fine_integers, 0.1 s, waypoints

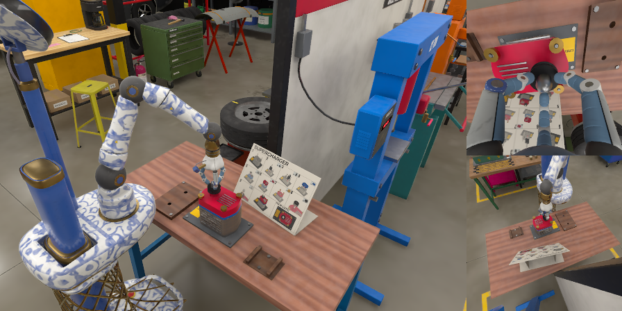R 385 -232 225, 0 0 -100, 62 79 0, 38, tips 0 -27 146, 23 14 146, -23 13 146. Base. Camera -460 -997 1124, 66 51 -55, 62 -79 0
38494,-23229,22497,10221,29685,24,3785,0,-2704,14632,2325,1375,14621,-2314,1339,14649,0,0,0

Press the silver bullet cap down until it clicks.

38501,-23231,22890,10221,29685,24,3999,0,-3009,14631,2591,1529,14625,-2621,1489,14647,-65,56,1
